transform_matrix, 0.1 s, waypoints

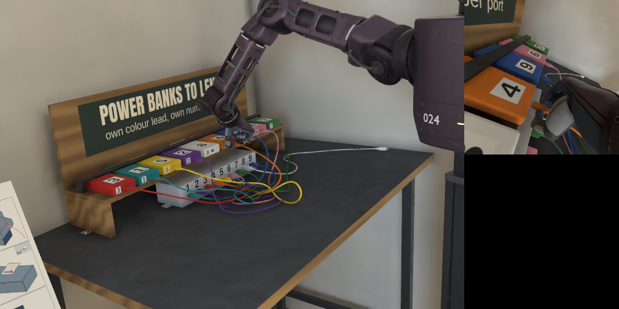R 166 -651 933, 4 -29 -96, -98 -22 3, 1, tips 16 29 89, 15 47 92, 5 38 53, -9 36 47, -18 35 43. Base. Camera 852 535 1322, -47 -83 -29, -85 51 -9
matrix: 0.214 -0.976 0.035 0.166 -0.934 -0.215 -0.285 -0.651 0.286 0.028 -0.958 0.933; gripper: 0.001; thumb: 0.016 0.029 0.089; index: 0.015 0.047 0.092; middle: 0.005 0.038 0.053; ring: -0.009 0.036 0.047; little: -0.018 0.035 0.043
base: 0.000 0.000 0.000

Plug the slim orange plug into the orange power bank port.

matrix: 0.279 -0.960 0.026 0.166 -0.913 -0.274 -0.303 -0.655 0.298 0.061 -0.953 0.934; gripper: 0.000; thumb: 0.020 0.046 0.080; index: 0.019 0.032 0.081; middle: 0.005 0.037 0.053; ring: -0.009 0.035 0.047; little: -0.018 0.034 0.043
